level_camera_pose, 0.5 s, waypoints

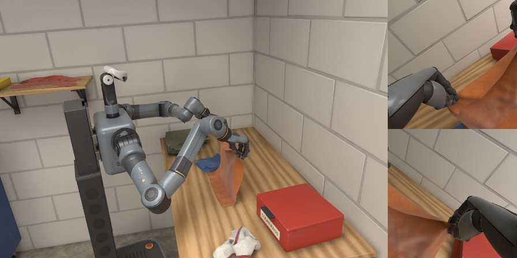R 162 602 1185, 12 98 16, 95 -17 28, 0, tips 13 42 123, 24 49 124, 6 52 126, -13 47 121. L 107 617 1420, 18 98 -10, -98 17 -13, 0, tips 12 -43 123, 23 -44 122, 6 -55 127, -13 -48 121. Base. Camera 844, -2 37 93, 100 6 0
R541651546512598516595483528000t500500500i500500500m500500500r500500500 L527654605518598490402517487000t500500500i500500500m500500500r500500500 B500500500

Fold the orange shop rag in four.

R558665549519597518593477528000t510537479i498476487m500484491r499501500 L544669607524597491404523487000t511460477i499519489m500518491
